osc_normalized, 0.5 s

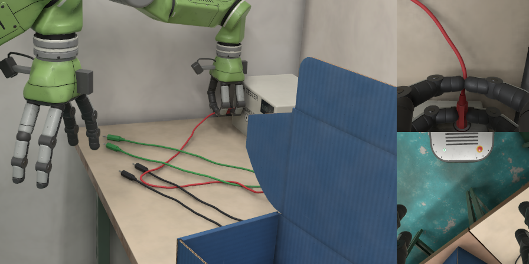R 315 0 188, 0 0 -100, 0 100 0, 126, tips 18 -74 147, 18 74 147, -18 74 147, -18 -74 147. L 357 702 38, 0 -1 -100, -63 78 0, 0, tips 18 8 131, 18 -6 131, -18 -11 129, -18 11 129. Base. Camera 777 -768 571, -29 89 -36, 94 33 5

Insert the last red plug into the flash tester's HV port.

[0.010, 0.008, -0.003, 0.000, 0.000, 0.000, -1.00, 0.000, 0.000, 0.000, 0.000, 0.000, 0.000, 0.000, 0.000, 0.000, 0.000, 0.000, 0.000, -0.064, -0.055, -0.026, 0.000, 0.000, 0.000, 1.00, 0.000, 0.000, 0.000, 0.000, 0.000, 0.000, 0.000, 0.000, 0.000, 0.000, 0.000, 0.000, 0.004, 0.004, -0.003]
